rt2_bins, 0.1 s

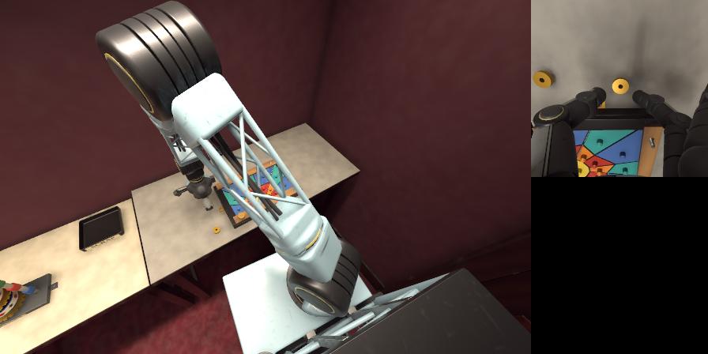R 562 226 905, 1 0 -100, 100 6 1, 39, tips 0 -32 176, 30 122 159, 0 30 178, -30 124 157. Base. Head -24 52. Camera 9 174 1705, 57 -25 -79, -40 -92 0

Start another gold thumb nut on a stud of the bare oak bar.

0 128 128 128 128 128 128 189 128 128 128 128 128 128 128 128 128 128 128 128 128 128 128 128 128
